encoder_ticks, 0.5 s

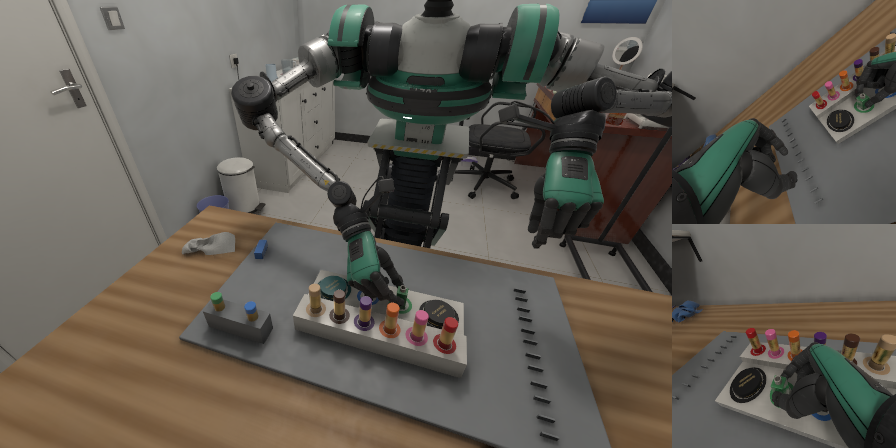R joints 74 37 -102 98 18 -24 121, 517 39 842, -1 70 -71, 100 1 -1, 6, tips 15 32 125, 15 62 125, 7 45 63, -10 42 56, -22 42 51. L joints 37 76 -35 136 51 -75 56, 427 243 971, -1 -1 -100, -100 -1 1, 15, tips 15 -26 125, 16 -68 126, 6 -43 74, -10 -40 66, -21 -39 60. Torso joints 274. Base. Camera 928 51 1292, -77 -26 -59, -32 95 0
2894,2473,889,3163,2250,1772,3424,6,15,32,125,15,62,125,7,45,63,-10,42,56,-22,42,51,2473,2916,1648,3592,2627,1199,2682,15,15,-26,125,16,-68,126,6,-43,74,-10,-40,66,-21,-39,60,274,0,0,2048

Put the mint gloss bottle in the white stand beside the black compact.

2884,2471,894,3158,2242,1773,3425,0,16,46,120,17,48,120,7,45,63,-10,42,57,-22,42,51,2473,2916,1648,3592,2627,1199,2682,15,15,-26,125,16,-68,126,6,-43,74,-10,-40,66,-21,-39,60,274,0,0,2048
